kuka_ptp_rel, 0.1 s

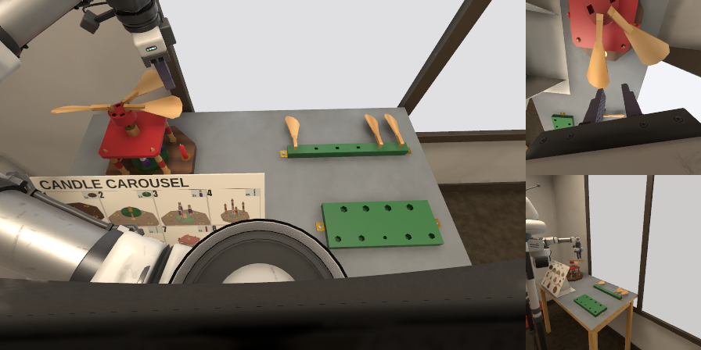R joints -76 108 84 99 70 90 -136, 706 193 283, 3 -3 -100, 94 35 2, 30. Torso joints 663. Base. Head -2 60. Camera 237 -2 657, 50 -2 -87, -3 -100 0

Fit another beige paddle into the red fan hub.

PTP_REL {A1 1.65, A2 -0.77, A3 -0.36, A4 0.97, A5 0.24, A6 0.51, A7 7.33}
GRIP(32.4)
